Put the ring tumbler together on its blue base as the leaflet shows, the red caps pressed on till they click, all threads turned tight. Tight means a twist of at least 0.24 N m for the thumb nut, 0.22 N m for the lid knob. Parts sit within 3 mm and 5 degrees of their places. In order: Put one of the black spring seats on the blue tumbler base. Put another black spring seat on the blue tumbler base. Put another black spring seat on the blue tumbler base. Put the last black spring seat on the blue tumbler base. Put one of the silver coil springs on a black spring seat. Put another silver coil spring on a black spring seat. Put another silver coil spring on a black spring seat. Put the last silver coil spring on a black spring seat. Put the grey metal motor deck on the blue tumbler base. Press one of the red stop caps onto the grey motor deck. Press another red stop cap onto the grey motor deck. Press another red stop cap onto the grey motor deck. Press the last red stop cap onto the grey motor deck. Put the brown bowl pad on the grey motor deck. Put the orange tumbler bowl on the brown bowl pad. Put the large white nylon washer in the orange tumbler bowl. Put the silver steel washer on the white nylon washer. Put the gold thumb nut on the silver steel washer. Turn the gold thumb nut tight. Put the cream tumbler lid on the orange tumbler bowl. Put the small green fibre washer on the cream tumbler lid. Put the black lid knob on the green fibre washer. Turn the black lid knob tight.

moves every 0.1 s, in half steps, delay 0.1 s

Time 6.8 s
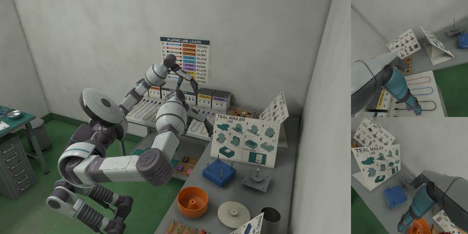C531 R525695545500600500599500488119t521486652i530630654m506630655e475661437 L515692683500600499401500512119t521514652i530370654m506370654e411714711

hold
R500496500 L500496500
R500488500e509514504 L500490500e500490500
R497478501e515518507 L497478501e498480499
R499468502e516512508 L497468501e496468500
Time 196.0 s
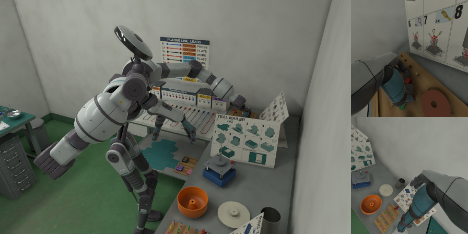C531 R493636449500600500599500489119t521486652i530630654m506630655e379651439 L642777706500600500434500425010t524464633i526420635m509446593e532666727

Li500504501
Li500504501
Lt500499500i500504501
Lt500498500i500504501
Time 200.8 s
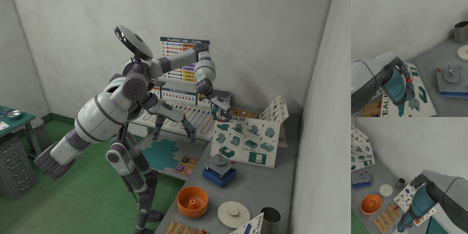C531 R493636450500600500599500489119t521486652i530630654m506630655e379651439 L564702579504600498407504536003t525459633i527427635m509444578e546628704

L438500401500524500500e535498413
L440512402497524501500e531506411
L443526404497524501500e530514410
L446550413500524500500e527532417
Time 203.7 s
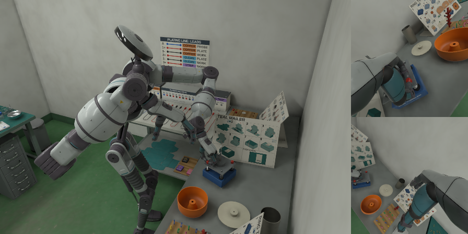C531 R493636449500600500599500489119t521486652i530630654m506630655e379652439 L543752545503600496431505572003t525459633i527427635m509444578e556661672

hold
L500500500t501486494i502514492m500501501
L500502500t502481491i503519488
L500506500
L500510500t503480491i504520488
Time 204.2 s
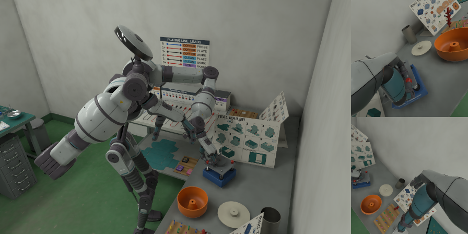C531 R493636449500600500599500489119t521486652i530630654m506630655e379652439 L543752545504600496431505572002t524459633i528427635m509445579e556662672

L500514500m500499500
L500518500
L501518503e498506499
L501520503e498506499
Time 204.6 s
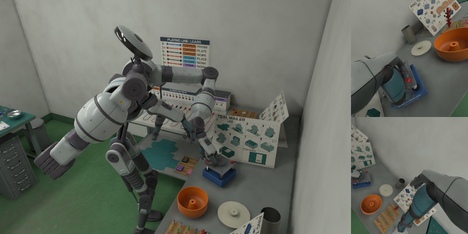C531 R493636450500600500599500489119t521486652i530630654m506630655e379652439 L543753544504600496431505573003t522459632i527427634m509444579e556662671

Lt505480490i504519490
L501518503
L501508503
L499500502
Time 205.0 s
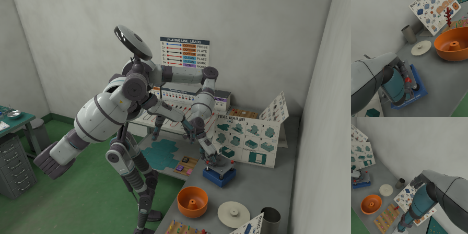C531 R493636450500600500599500489119t521486652i530630654m506630655e379651439 L543753544504600496431506573002t522458631i527427634m509444579e556662671

L499494502
L501488503
L501488503
hold
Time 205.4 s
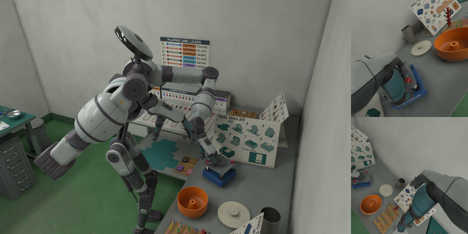C531 R493636449500600500599500489119t521486652i530630654m506630655e379652439 L543752544503600496431505573002t523458633i527427635m509444579e556662671

L499490502
hold
Lt503484492i503515492
Lt501495498i501506498
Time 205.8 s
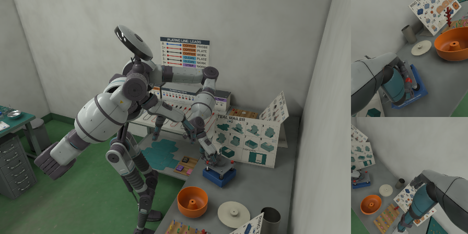C531 R493636449500600500599500489119t521486652i530630654m506630655e379652439 L543752545504600497431505572002t523458633i527427635m509444579e556662671

L499488502t500501500i500501500
L499488502i500499500
L500488500t500501499
L502476501i500500498e503480502
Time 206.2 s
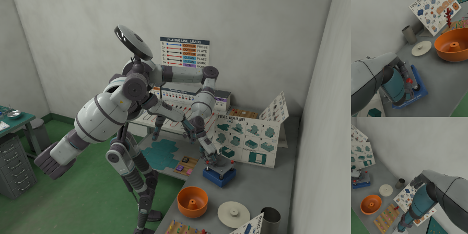C531 R493636449500600500599500489119t521486652i530630654m506630655e379651439 L543751545504600497431505572005t523460634i526425636m509444579e556661671

L499462502t500503500i500498499e505468503
L500440500t500506500i499493500m500501504e504454505
L500422500500498500500t501506500i499493500m500500507e503444507
L502402504500490500500m500500507e501432506
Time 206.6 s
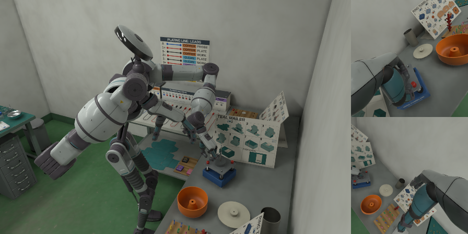C531 R493636449500600500599500489119t521486652i530630654m506630655e379651439 L543739545504600496431506572012t523465633i526420635m509445583e557652673

L502394511502482501500t501501500m500500507e502430504
L509388520502478501500m500501506e498426511
L514394533502476501500m500501505e494428525
L525404554502474501500m500501504e487432546
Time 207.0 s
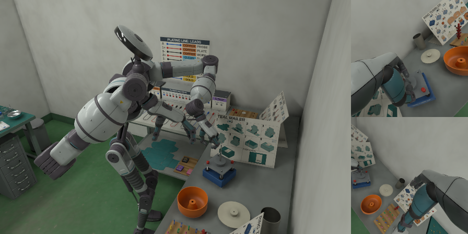C531 R493636449500600500599500489119t521486652i530630654m506630655e379652439 L545717548504600496421505562013t524466633i526418635m509445591e556638676

L531422574503474502500e482444562
L540444590503474502500e477460580
L545462600502474501500e470474590
L547484604502474501500e467488595
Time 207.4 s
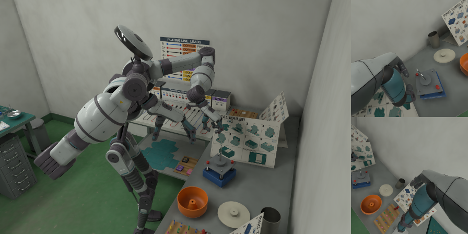C531 R493636449500600500599500489119t521486652i530630654m506630655e379652439 L552704566503600498412504546013t524466633i526418635m509446593e551629691

L546496606502476501500e464496593
L546506606503476502500e462504589
L546510606503474502500e460508584
L548510607503474499500e456506583
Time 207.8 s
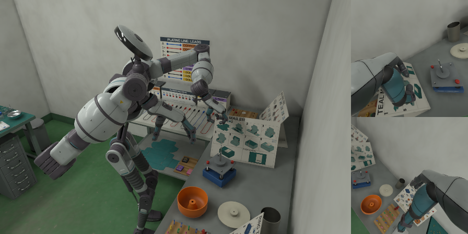C531 R493636449500600500599500489119t521486652i530630654m506630655e379652439 L561704587502600499405502530013t524466633i526418635m509446593e543630710

L548512607503474499500e455508578
L547508604502474501500e452508578
L547510604502474501500e451510573
L546512606502476501500e447510571
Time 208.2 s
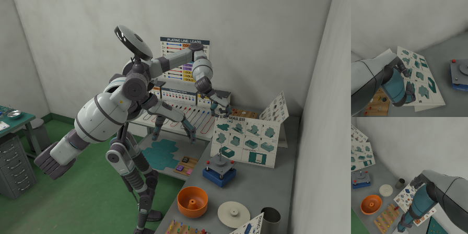C531 R493636449500600500599500489119t521486652i530630654m506630655e379652439 L571707609502600500401502512013t524466633i526418635m509446593e533632727

L546510606503476499500e448510562
L546510606502474501500e449510557
L545510605502474501500e450510551
L546510606502474501500e451510550
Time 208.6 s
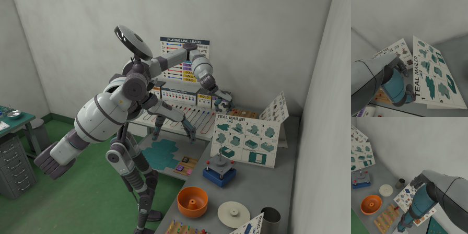C531 R493636449500600500599500489119t521486652i530630654m506630655e379651439 L580709631501600501400501495013t524466633i526418635m509446593e522634740

L547510604503476499500e454510542
L546512606503476499500e455510540
L546508606503474499500e457508537
L545512605502474501500e463512531
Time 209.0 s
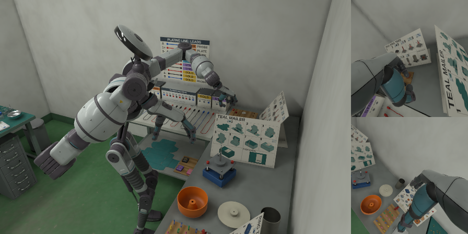C531 R493636449500600500599500489119t521486652i530630654m506630655e379652439 L590711653500600502403500477013t524466633i526418635m509446593e513636748

L547508604502474501500e467508526
L546510606502476501500e465508525
L549508605503476499500e471506519
L547510604503474499500e479506515
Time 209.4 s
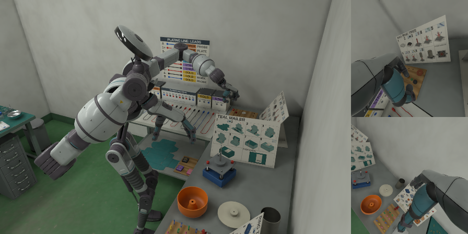C531 R493635449500600500599500489119t521486652i530630654m506630655e379651439 L599712674499600502408500460013t524466633i526418635m509446593e505638754

L545514605502474501500e482508513
L546510606502474501500e482508513
L549506605503476499500e487504509
L546512606503476499500e496504502
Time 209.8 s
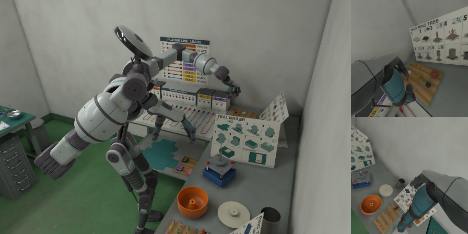C531 R493636449500600500599500489119t521486652i530630654m506630655e379652439 L609715696497600503417499444013t524466633i526418635m509446593e502639756

L546514606503474499500e500506500
L547518604503474499500e504506498
L545530600503476499500e512508493
L542546594503476499500
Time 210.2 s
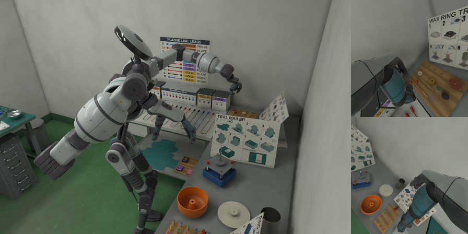C531 R493636449500600500599500489119t521486652i530630654m506630655e379652439 L618719718496600503428499431013t524466633i526418635m509446593e503640756

L540558590503474499500
L534578577503474499500
L529592562503476499500e538526474
L520604543503476499500e541530469
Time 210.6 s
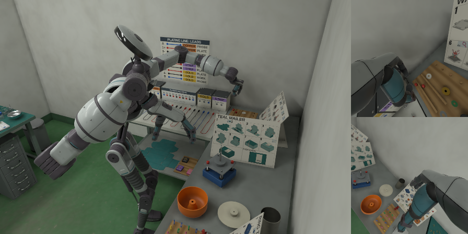C531 R493636450500600500599500489119t521486652i530630654m506630655e379652439 L625733734494600503442499419013t524466633i526418635m509446593e508645752

L515606529503476499500e543536466
L507594514503480499500e537536469
L502582504503484499500e532534473
L501572498e524530477
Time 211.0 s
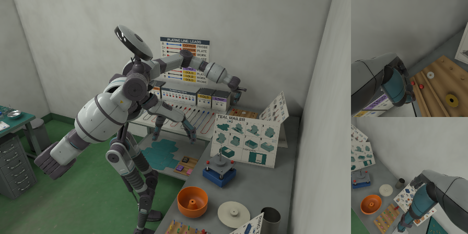C531 R493636449500600500599500489119t521486652i530630654m506630655e379652439 L627752738494600503454500411013t524466633i526418635m509446593e516652746

L498576499e520532480
L500564500
L500550500
L500528500
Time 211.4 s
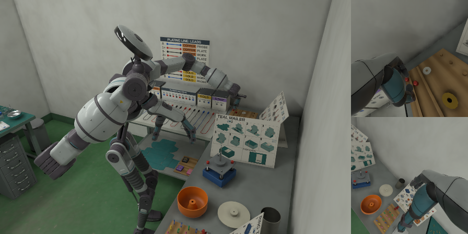C531 R493636449500600500599500489119t521486652i530630654m506630655e379652439 L627765739494600503455500411013t524466633i526418635m509446593e519657742

hold
hold
hold
hold
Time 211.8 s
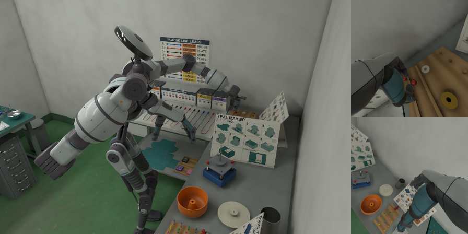C531 R493636449500600500599500489119t521486652i530630654m506630655e379652439 L627767738494600503455500411013t524466633i526418635m509446593e519658742

hold
L504510505
L505522510
L504530512499498502500
L505532508
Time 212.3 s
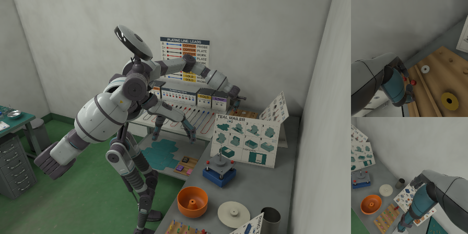C531 R493636449500600500599500489119t521486652i530630654m506630655e379652439 L627770740494600503455500411013t524466633i526418635m509446593e520660741

L503534502
L500534500e509512489
L499524502
L500516500
